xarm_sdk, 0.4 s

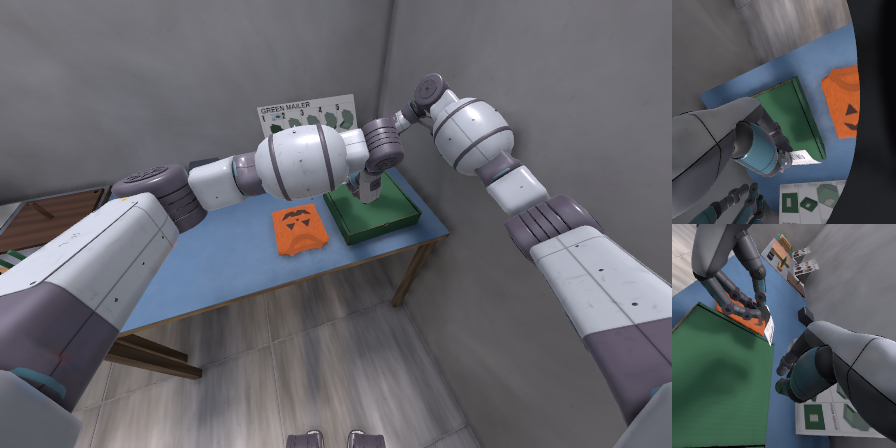R 876 -140 996, 23 7 -97, -8 100 5, 6, tips 21 45 153, 30 72 155, 6 71 154. L 745 -48 993, 81 36 -47, 29 44 85, 0, tips 22 -49 153, 30 -63 154, 6 -64 153. Base. Head 0 50. Camera 183 0 1457, 64 0 -77, 0 -100 0
right.set_servo_cartesian([875.7, -140.4, 996.0, 176.8, 13.5, -176.0])
right.set_gripper_position(42)
right.move_thumb(20.9, 45.2, 153.2)
right.move_index(29.8, 71.5, 154.7)
right.move_middle(5.9, 71.5, 154.3)
left.set_servo_cartesian([745.4, -47.7, 992.9, 118.8, 14.3, 121.8])
left.set_gripper_position(0)
left.move_thumb(21.8, -48.7, 152.8)
left.move_index(29.7, -62.8, 154.4)
left.move_middle(5.7, -64.1, 153.1)
base.move(0.0, 0.0, 0.0)
head.move(0.1, 50.1)

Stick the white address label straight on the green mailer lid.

right.set_servo_cartesian([875.5, -140.4, 996.1, 176.8, 13.5, -176.0])
right.set_gripper_position(44)
right.move_thumb(21.0, 44.9, 153.2)
right.move_index(29.7, 71.0, 154.1)
right.move_middle(5.9, 71.6, 154.3)
left.set_servo_cartesian([756.6, -96.3, 978.6, 119.9, 15.5, 122.3])
left.move_thumb(23.6, -55.9, 150.7)
left.move_index(29.2, -54.9, 151.3)
left.move_middle(5.8, -62.8, 152.4)
